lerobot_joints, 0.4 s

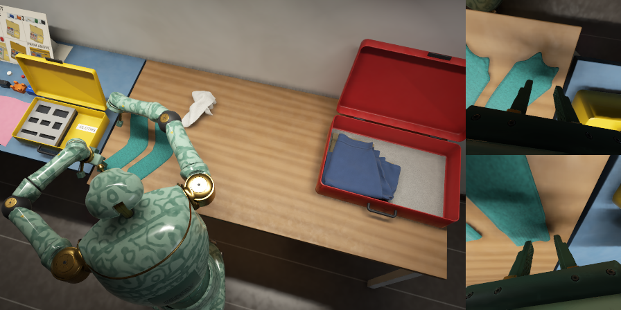R joints 107 13 -110 49 -122 79 -131, 751 -193 39, 36 -21 -91, 50 87 0, 37. L joints 104 23 -96 93 112 -88 43, 561 50 45, 10 -15 -98, 80 60 -1, 38. Torso joints 193. Base. Camera -325 -123 1457, 38 -22 -90, -54 -84 -2
{"right_j1.pos": 107.1, "right_j2.pos": 12.5, "right_j3.pos": -110.0, "right_j4.pos": 48.5, "right_j5.pos": -122.2, "right_j6.pos": 79.4, "right_j7.pos": -131.3, "right_grip.pos": 34, "left_j1.pos": 104.5, "left_j2.pos": 23.4, "left_j3.pos": -95.7, "left_j4.pos": 93.1, "left_j5.pos": 112.1, "left_j6.pos": -87.9, "left_j7.pos": 42.8, "left_grip.pos": 34, "t1.pos": 192.8, "forward.pos": 0.0, "left.pos": 0.0, "turn_left.pos": 0.0}

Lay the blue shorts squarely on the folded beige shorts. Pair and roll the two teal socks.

{"right_j1.pos": 106.9, "right_j2.pos": 12.0, "right_j3.pos": -109.9, "right_j4.pos": 47.5, "right_j5.pos": -122.0, "right_j6.pos": 79.3, "right_j7.pos": -131.7, "right_grip.pos": 34, "left_j1.pos": 104.5, "left_j2.pos": 23.4, "left_j3.pos": -95.7, "left_j4.pos": 93.1, "left_j5.pos": 112.1, "left_j6.pos": -88.0, "left_j7.pos": 42.8, "left_grip.pos": 34, "t1.pos": 192.8, "forward.pos": 0.0, "left.pos": 0.0, "turn_left.pos": 0.0}
